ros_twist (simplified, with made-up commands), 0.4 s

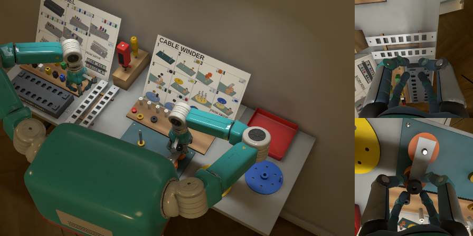R 368 -116 78, -1 -1 -100, 63 77 -1, 38, tips 0 -26 123, 26 0 123, 0 26 123, -26 0 123. L 409 325 185, -1 0 -100, -84 -54 1, 28, tips 0 21 123, 21 0 123, 0 -21 123, -21 0 123. Base. Camera -544 -460 1675, 53 21 -82, 37 -93 1

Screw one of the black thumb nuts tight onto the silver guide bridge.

right_twist: {linear: {x: 0.002, y: -0.001, z: 0.000}, angular: {x: 0.02, y: 0.01, z: 2.21}}
right_gripper: {position: 0.038}
right_thumb: {thumb_x: 0.000, thumb_y: 0.000, thumb_z: 0.000}
right_index: {index_x: 0.000, index_y: 0.000, index_z: 0.000}
right_middle: {middle_x: 0.000, middle_y: 0.000, middle_z: 0.000}
right_ring: {ring_x: 0.000, ring_y: 0.000, ring_z: 0.000}
left_twist: {linear: {x: 0.000, y: 0.000, z: 0.000}, angular: {x: 0.00, y: 0.00, z: 0.00}}
left_gripper: {position: 0.028}
left_thumb: {thumb_x: 0.000, thumb_y: 0.000, thumb_z: 0.000}
left_index: {index_x: 0.000, index_y: 0.000, index_z: 0.000}
left_middle: {middle_x: 0.000, middle_y: 0.000, middle_z: 0.000}
left_ring: {ring_x: 0.000, ring_y: 0.000, ring_z: 0.000}
cmd_vel: {linear: {x: 0.000, y: 0.000}, angular: {z: 0.000}}
